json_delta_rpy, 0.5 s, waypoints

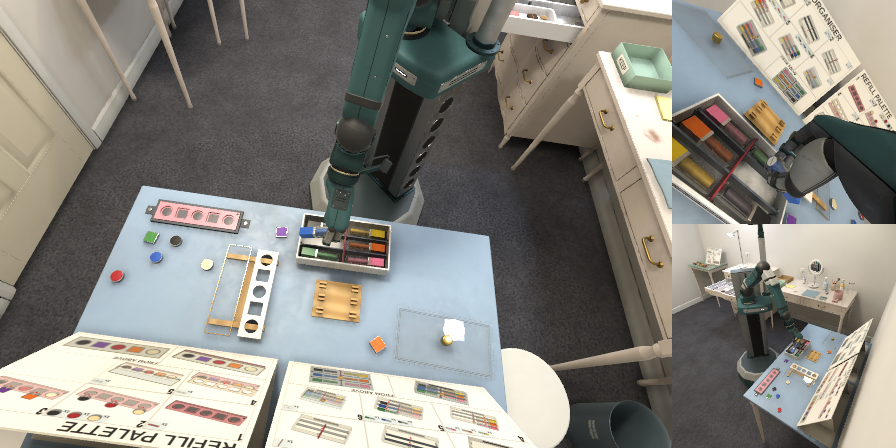R 527 318 890, 7 -11 -99, 73 69 -2, 16, tips 15 30 124, 21 61 126, 5 62 125. Base. Camera 790 572 1599, -35 -33 -88, -79 61 9

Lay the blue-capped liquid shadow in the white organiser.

{"arm": {"position": {"x": -5.4, "y": 2.3, "z": -37.3}, "rotation": {"roll": -0.1, "pitch": 2.1, "yaw": -1.0}, "grip": 0.01, "thumb": {"thumb_x": 0.0, "thumb_y": 7.2, "thumb_z": -1.9}, "index": {"index_x": -0.2, "index_y": -4.3, "index_z": -1.2}, "middle": {"middle_x": -0.3, "middle_y": -4.0, "middle_z": -1.8}}}
